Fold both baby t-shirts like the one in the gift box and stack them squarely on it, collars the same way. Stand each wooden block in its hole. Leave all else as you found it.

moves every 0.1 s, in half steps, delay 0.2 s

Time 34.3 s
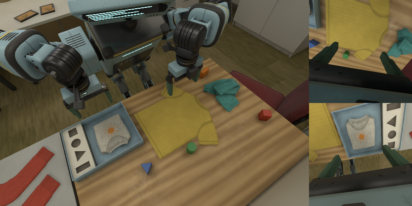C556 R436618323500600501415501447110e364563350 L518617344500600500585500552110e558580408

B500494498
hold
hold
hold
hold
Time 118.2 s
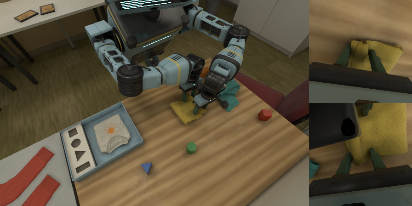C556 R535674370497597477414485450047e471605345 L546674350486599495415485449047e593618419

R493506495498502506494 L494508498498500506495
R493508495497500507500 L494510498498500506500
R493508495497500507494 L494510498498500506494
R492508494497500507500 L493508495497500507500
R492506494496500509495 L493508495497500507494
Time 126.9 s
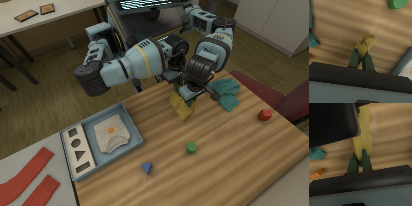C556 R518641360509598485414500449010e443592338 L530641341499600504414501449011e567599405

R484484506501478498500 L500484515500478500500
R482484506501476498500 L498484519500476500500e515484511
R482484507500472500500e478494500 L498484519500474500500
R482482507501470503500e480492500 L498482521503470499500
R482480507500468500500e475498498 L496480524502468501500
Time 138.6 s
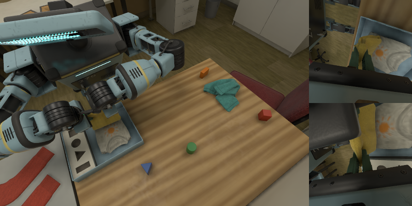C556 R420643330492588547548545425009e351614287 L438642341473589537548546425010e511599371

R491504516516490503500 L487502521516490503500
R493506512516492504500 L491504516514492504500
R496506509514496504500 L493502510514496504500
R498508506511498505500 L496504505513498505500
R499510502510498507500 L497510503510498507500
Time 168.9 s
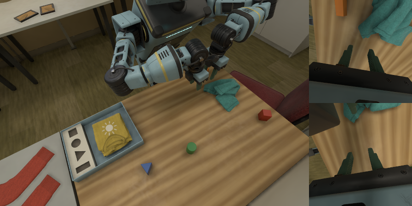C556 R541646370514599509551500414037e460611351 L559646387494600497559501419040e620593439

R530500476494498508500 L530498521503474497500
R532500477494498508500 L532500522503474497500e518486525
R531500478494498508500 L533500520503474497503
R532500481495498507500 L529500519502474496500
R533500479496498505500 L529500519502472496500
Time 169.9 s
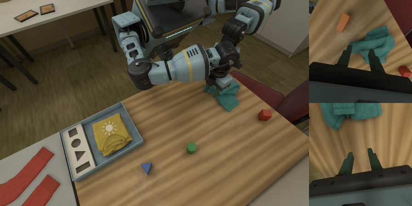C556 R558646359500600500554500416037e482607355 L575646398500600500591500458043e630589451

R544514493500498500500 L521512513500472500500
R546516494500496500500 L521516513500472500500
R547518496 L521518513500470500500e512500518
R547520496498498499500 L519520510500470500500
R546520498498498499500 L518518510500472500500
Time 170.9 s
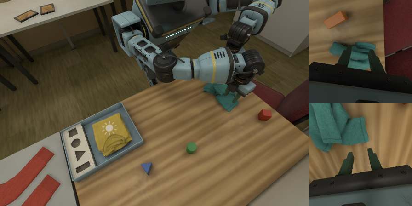C556 R582654356499600500557501418037e506609366 L585654404500600500600500509043e637592460

R506504501499500497500
hold
hold
R497512501 L503512499496500498497
R497526503500502500500 L504526495490500498500
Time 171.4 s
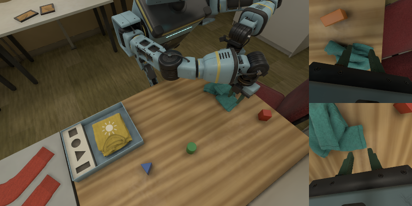C556 R586656356500600500558500419037e510610369 L587656404500600500599500517043e638592461

R494534504 L505534493488500497500e505510504
R494536504499502502500 L508536492488500497500e505510504
R494536504 L508536492490500498500
R497534503 L505534493494500499500
R497530501e493510497 L504530495
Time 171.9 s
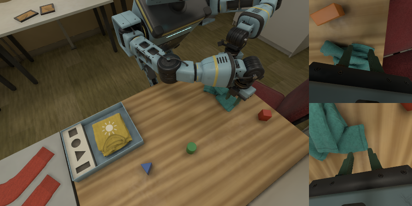C556 R585663357500600500557500418037e508614367 L588663403502600493599499517040e639595462

R499526502 L503526493498500499500
R499522502 L503524493
R499522502 L502522494
R500518500 L502516494
R499514502 L500512496
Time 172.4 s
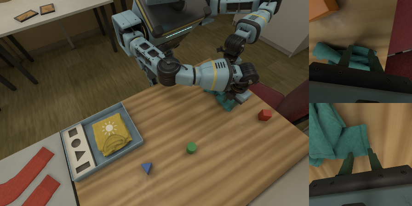C556 R584671357499600500557500418037e508618367 L589671401502599489599499517040e640599461

R499508502500500500497 L499508497
R500502500500500500496
hold
R500498500500500500503
hold
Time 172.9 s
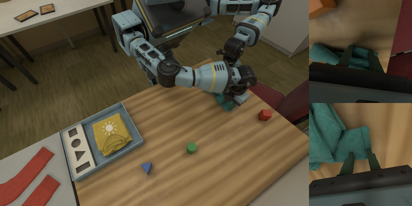C556 R584674357499600500557500418033e508620367 L589674400502599489599499517040e640601460

hold
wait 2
R500502500
R500506500 L500504500
R500508500 L500506500
R500506500 L500506500
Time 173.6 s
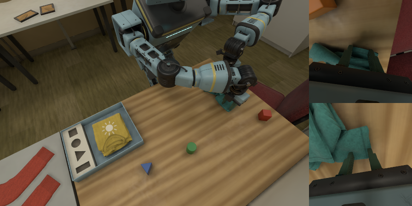C556 R584674358500600500557500418036e507620367 L589674400502599489599499517040e640601460

R500506500 L501506498
R500508500 L501506498
R500508500 L500508500
hold
hold
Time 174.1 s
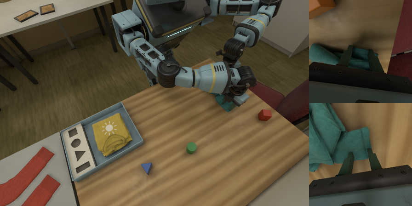C556 R584675358500600500557500418036e508620367 L589675400502599489599499517040e640602460

L500506500
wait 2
R498508499500500500495 L500506500502500501495
R497508501
R497508503500500500492 L500506500500500500490
R498508504
R498508504500500500496 L500508500500500500495
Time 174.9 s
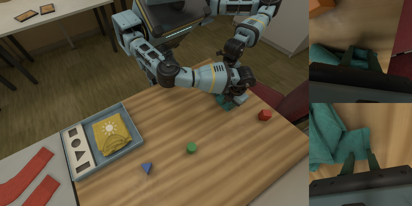C556 R584675358500600500557500418031e507620366 L589675400502599489599500517035e640602460

R498508506
R498508506499500502495 L500506500502500501495
R498508506
R498508506500500500496 L499506502502500501494
R496508505
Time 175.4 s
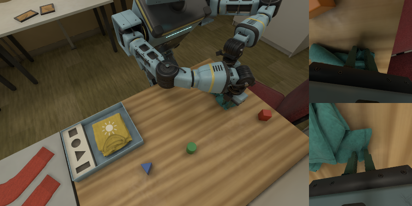C556 R583675359500600500557500418017e506621366 L589675400503599489598499517020e640602460

R496508505500500500496 L500508500500500500495
R498508506
R498508504500500500497 L499506502502500501497
R498508506
R498508506
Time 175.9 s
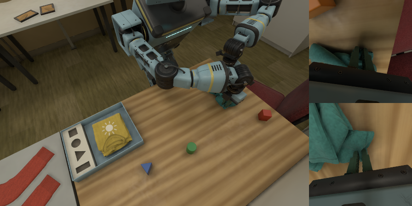C556 R583675360500600500557499418009e505621365 L589675400503599489598499517010e640602460

R498508506501500503500
R496508505
hold
L500508500
hold
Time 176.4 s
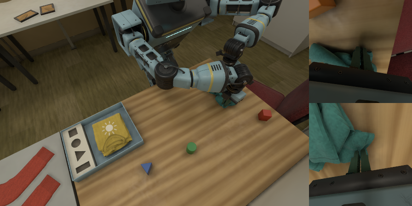C556 R582675361500600500557500418005e505621365 L589675400503599489598499517005e640602460

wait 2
R498498499500502500500 L502496501500502500500
R496486498500506500500 L503484499501504498500
R494474499498508499500 L502472494501506498495
R490464498498510499500 L502464494503506499500
R489460495498512499500 L504462495503508499500
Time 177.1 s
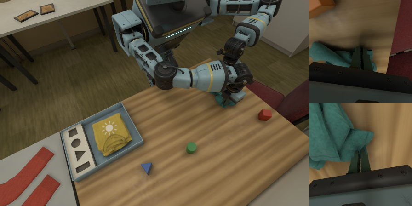C556 R581673361500600500555500416004e504620364 L590673400503599489599498515004e640601460

R490458493498514499500 L505458493502510496500
R487456495498514499500 L506456492502510496500
R487452495497516497500 L503454493501510498500e493474501
R485454494497516497500 L505456493501510498500e494474504
R485456494496516498500 L505456493502512496500
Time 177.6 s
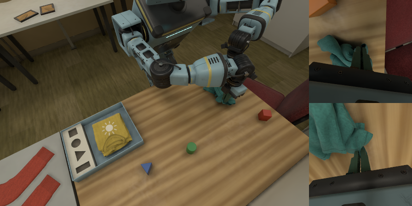C556 R578662360501600497544497410004e501615362 L591662398504599491600496507003e639596460

R483458493498518499500e481472494 L505456493502512496500
R481456494497520497500 L505456493502514496500
R477454492497520497500 L507456494500516496500
R475454492495522496500 L507456494498516495500
R473454493496524494500 L508454492498518495500
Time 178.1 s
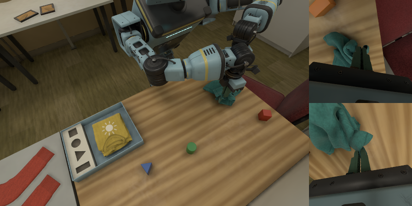C556 R573650358504600494528493404004e496608360 L592649396506599491600493495003e637590461

R471454492496524494500 L506452492498520495500
R469452491496526494500 L505452493496522494500
R467452490494528493500 L508452492494522493500
R467452490495526491500e462472492 L509454493494522493500e498494504
R466454492497526492500 L507454494496522494500e502498505
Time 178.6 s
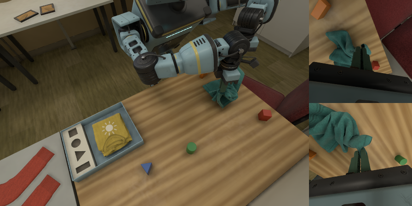C556 R565637356507599488504488401004e488603357 L594636395509599486597488477003e636586462

R466454492497526492500 L506456496496522494500e497494501
R468454493495526491500e468468499 L507456494497520492500
R469456491496526494500e464458504 L507456494497520492500
R471456492496524494500e467460506 L505456498497520492500
R471458492497524492500 L505460498496518494500
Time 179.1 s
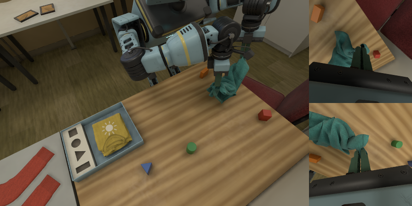C556 R556623353511597481476484404004e476592356 L596623393513597480588480457003e636582464

R472458495498524490500 L506458496496518494500
R472458495498524490500 L506458496497518492500
R471458492498524490500 L503458497496518490500
R470458494498524490500 L505458498496518490500
R470458494498524490500 L505458498498518490500
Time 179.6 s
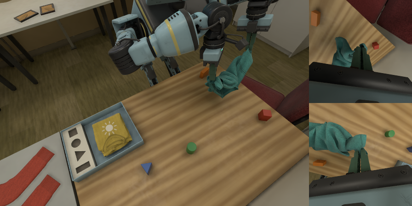C556 R549612351514596476456484412004e469588357 L597612392515596475579473445003e635580465

R472458495496524490500 L505460498497518492500
R473460493497524488500 L504460500497516492500e493480510
R473462493498522488500 L504462500496516490500
R474464495498522490500 L504464500498516490500
R477468497498520490500 L505468498497514492500
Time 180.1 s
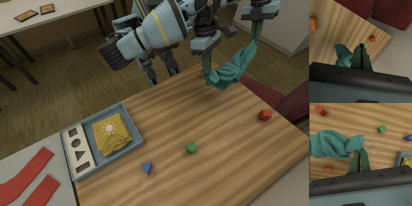C556 R541601349518593469435488425004e462583358 L599601392518593469566465434003e633575467

R480470496498518490500 L505470498497512492500
R481474494499514491500 L504476500499510493500
R484480496499512493500e484488506 L502480501498508495500
R492490499 L500488500499506497500
R497496501
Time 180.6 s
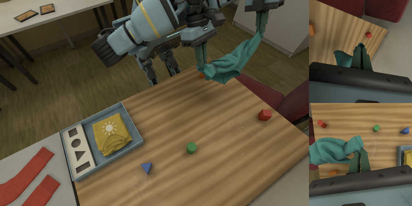C556 R535593348521591465423493437004e456581359 L600593392521591465555459427003e632572468

hold
hold
hold
hold
hold
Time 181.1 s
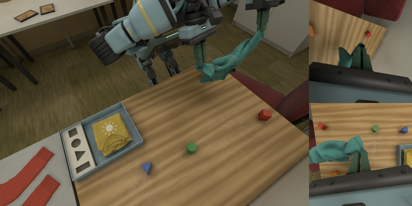C556 R534592348521591464422494438004e455579360 L600592392521591464554458427003e631572468

hold
hold
hold
hold
hold
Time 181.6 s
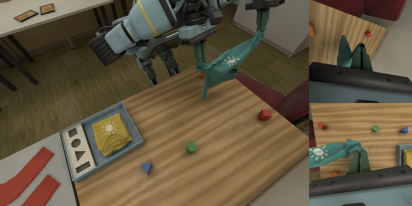C556 R534592348521591464422494438004e455579360 L600592392521591464554458427003e631572468

hold
hold
hold
hold
hold
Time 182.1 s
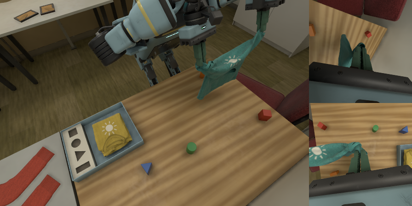C556 R534592348521591464422494438004e455579360 L600592392521591464554458427003e631572468

hold
hold
hold
hold
hold
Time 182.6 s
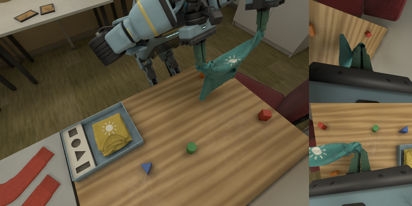C556 R534592348521591464422494438004e455579360 L600592392521591464554458427003e631572468

hold
hold
hold
hold
hold
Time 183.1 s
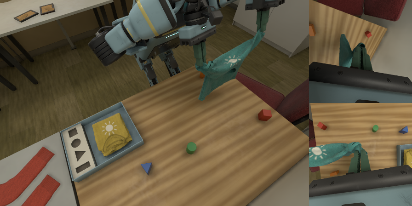C556 R534592348521591464422494438004e455579360 L600592392521591464554458427003e631572468

hold
hold
hold
hold
hold
hold
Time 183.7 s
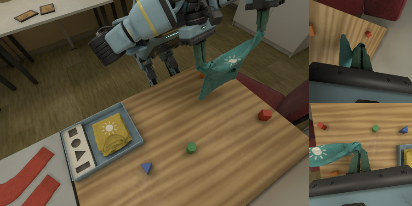C556 R534592348521591464422494438004e455579360 L600592392521591464554458427003e631572468

R491500507500496500500 L500500489499506497500
R481500514501490503500 L500500478498512495500
R477500518503484503500 L497500471499516493500
R474500520502482505500 L497500466499518493500
R471502522502480505500 L497502462499520491500
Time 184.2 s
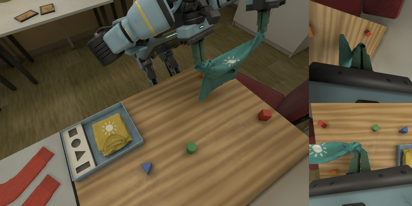C556 R532592350522591465424493435004e453580360 L600592389521590463550457425003e631572467

R471502527502478505500 L494502458498520490500
R469502528502476505500 L491502455498522490500e485498479
R470500529503474503500 L491502455497524488500e485500479
R472500529503474503500 L490500457497524488500e488512471
R474502530503474503500 L486502455497524488500e489520465
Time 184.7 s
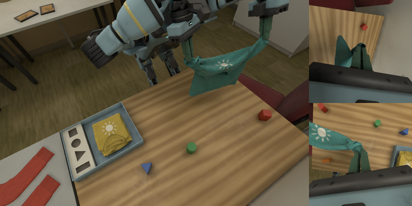C556 R524593356524593471439491421004e446582360 L598593379521588458531453417003e628573461

R477502529503474503500 L486502457497524488500e487516469
R479502528503474503500 L485504459497524488500e487510475
R481502529503474503500 L482502460497524488500e483502478
R483502530504474502500 L480502459497522488500
R485504531504472502500 L475504457495524487500
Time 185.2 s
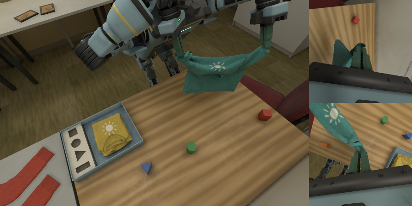C556 R518593364527594480461492408004e440585360 L595593367520585451506449414003e624576452

R487504531504472502500 L474504454495524487500
R489502532504472502500e488504502 L471504455495524485500
R489502532504470500500 L469502456494524484500
R489504530504470500500 L466502457494524484500
R493506527504472502500 L466504457494524484500
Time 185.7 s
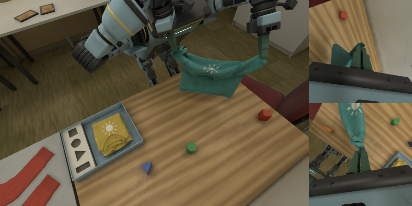C556 R514594373530595490486494401004e437587360 L588594355519580443480447418003e618577445

R496504524504472502500 L467506460495524485500
R497504523502472501500 L467504464497522486500
R500504522503474499500 L466502468497522488500
R503504519503474499500 L463504469497522486500e473498482
R505504519501474498500 L462504466497522486500
